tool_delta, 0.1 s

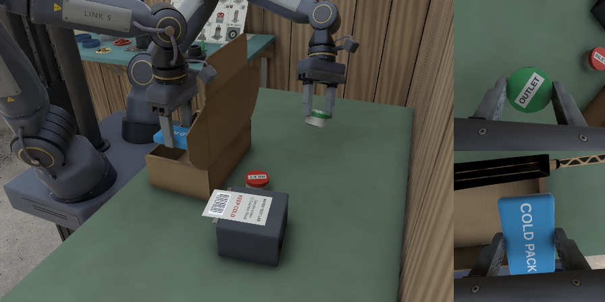R -118 383 674, 0 100 0, -44 0 -90, 58. L 202 410 799, -10 85 -52, -89 -31 -33, 52. Base. Camera 525, -2 54 84, 100 4 0

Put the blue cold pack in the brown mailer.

R495451508500500497494 L451503466506494489495 B500500500
